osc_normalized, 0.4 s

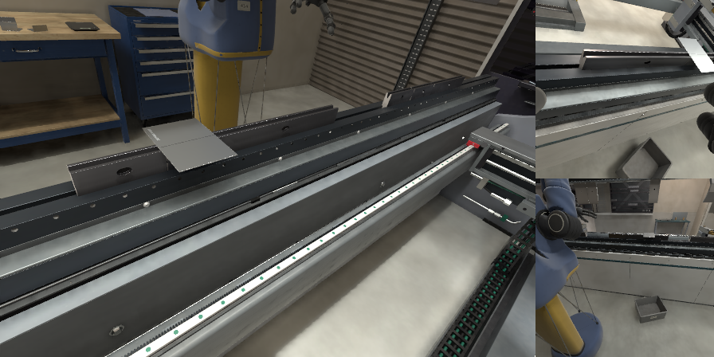R 647 -85 1287, 66 -55 -51, -40 -83 38, 143, tips 0 -84 177, 15 82 179, -15 82 179. Camera 1450 -978 1421, -57 57 -60, 62 77 14

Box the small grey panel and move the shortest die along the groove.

[0.052, -0.478, -0.131, 0.290, -0.132, -0.114, -0.53, 0.000, 0.046, 0.002, 0.000, -0.081, 0.002, 0.000, -0.081, 0.002]
